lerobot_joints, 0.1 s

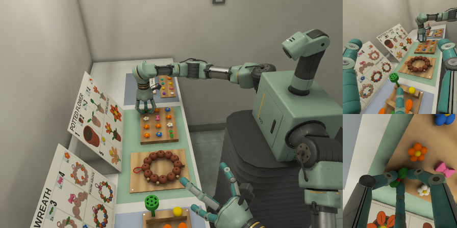R joints 70 46 -57 75 118 -130 -20, 566 -381 34, 0 -1 -100, -1 100 -1, 20, tips 0 -13 146, 18 12 146, -16 11 145. L joints 12 52 31 124 -86 80 -125, 406 290 294, 52 -85 -7, -82 -52 23, 142, tips 0 82 147, 71 -41 147, -71 -41 147. Torso joints 252. Base. Camera 515 683 871, -6 -77 -63, -100 9 -1
{"right_j1.pos": 69.6, "right_j2.pos": 45.9, "right_j3.pos": -57.1, "right_j4.pos": 75.5, "right_j5.pos": 117.8, "right_j6.pos": -129.6, "right_j7.pos": -20.4, "right_grip.pos": 14, "right_thumb_x.pos": 0.0, "right_thumb_y.pos": -13.5, "right_thumb_z.pos": 146.1, "right_index_x.pos": 18.1, "right_index_y.pos": 12.2, "right_index_z.pos": 145.6, "right_middle_x.pos": -15.8, "right_middle_y.pos": 10.6, "right_middle_z.pos": 144.9, "left_j1.pos": 11.9, "left_j2.pos": 51.7, "left_j3.pos": 30.9, "left_j4.pos": 123.5, "left_j5.pos": -85.7, "left_j6.pos": 80.2, "left_j7.pos": -125.0, "left_grip.pos": 100, "left_thumb_x.pos": 0.0, "left_thumb_y.pos": 82.0, "left_thumb_z.pos": 146.6, "left_index_x.pos": 71.1, "left_index_y.pos": -41.0, "left_index_z.pos": 146.5, "left_middle_x.pos": -71.1, "left_middle_y.pos": -41.0, "left_middle_z.pos": 146.5, "t1.pos": 252.3, "forward.pos": 0.0, "left.pos": 0.0, "turn_left.pos": 0.0}

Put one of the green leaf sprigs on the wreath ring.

{"right_j1.pos": 70.6, "right_j2.pos": 46.1, "right_j3.pos": -57.7, "right_j4.pos": 75.7, "right_j5.pos": 119.2, "right_j6.pos": -130.4, "right_j7.pos": -19.6, "right_grip.pos": 4, "right_thumb_x.pos": 0.0, "right_thumb_y.pos": -7.7, "right_thumb_z.pos": 143.4, "right_index_x.pos": 14.1, "right_index_y.pos": 6.2, "right_index_z.pos": 143.6, "right_middle_x.pos": -14.1, "right_middle_y.pos": 8.2, "right_middle_z.pos": 144.1, "left_j1.pos": 11.8, "left_j2.pos": 51.7, "left_j3.pos": 31.0, "left_j4.pos": 123.5, "left_j5.pos": -85.6, "left_j6.pos": 80.2, "left_j7.pos": -125.0, "left_grip.pos": 100, "left_thumb_x.pos": 0.0, "left_thumb_y.pos": 82.0, "left_thumb_z.pos": 146.6, "left_index_x.pos": 71.1, "left_index_y.pos": -41.0, "left_index_z.pos": 146.5, "left_middle_x.pos": -71.1, "left_middle_y.pos": -41.0, "left_middle_z.pos": 146.5, "t1.pos": 252.3, "forward.pos": 0.1, "left.pos": 0.1, "turn_left.pos": 0.0}
